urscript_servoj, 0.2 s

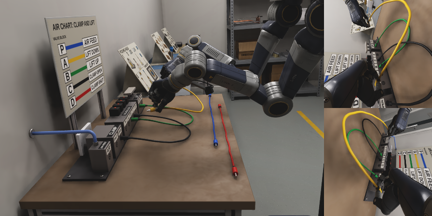R joints -9 33 39 92 23 -90 -109, 585 -263 960, 59 -21 -78, 33 94 0, 2, tips 16 35 105, 21 58 108, 7 45 62, -10 44 55, -22 42 51. L joints -45 34 50 95 7 -75 -94, 589 85 961, 61 19 -77, -32 95 -2, 3, tips 17 -34 106, 18 -58 108, 6 -45 63, -10 -43 56, -22 -42 51. Torso joints 619. Base. Camera 426 1006 1282, 14 -94 -32, -99 -11 -9
servoj([-0.1620, 0.5827, 0.6847, 1.6004, 0.4030, -1.5747, -1.8953]) # right
rq_move(250) # right
set_thumb([0.016, 0.035, 0.105]) # right
set_index([0.021, 0.058, 0.108]) # right
set_middle([0.007, 0.045, 0.062]) # right
set_ring([-0.010, 0.044, 0.055]) # right
set_little([-0.022, 0.042, 0.051]) # right
servoj([-0.7890, 0.5869, 0.8811, 1.6637, 0.1298, -1.3034, -1.6442]) # left
rq_move(248) # left
set_thumb([0.017, -0.034, 0.106]) # left
set_index([0.018, -0.058, 0.108]) # left
set_middle([0.006, -0.045, 0.063]) # left
set_ring([-0.010, -0.043, 0.056]) # left
set_little([-0.022, -0.042, 0.051]) # left
set_torso([0.619])
set_base([0.000, 0.000, 0.0000])

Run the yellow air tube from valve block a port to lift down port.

servoj([-0.1226, 0.6591, 0.6517, 1.4438, 0.4443, -1.5970, -2.0123]) # right
rq_move(255) # right
set_thumb([0.017, 0.043, 0.101]) # right
set_index([0.019, 0.051, 0.104]) # right
set_ring([-0.010, 0.043, 0.056]) # right
servoj([-0.7196, 0.6732, 0.8482, 1.5040, 0.1934, -1.3244, -1.7829]) # left
rq_move(255) # left
set_thumb([0.019, -0.052, 0.095]) # left
set_index([0.022, -0.040, 0.096]) # left
set_ring([-0.010, -0.044, 0.055]) # left
set_little([-0.021, -0.042, 0.051]) # left
set_torso([0.618])
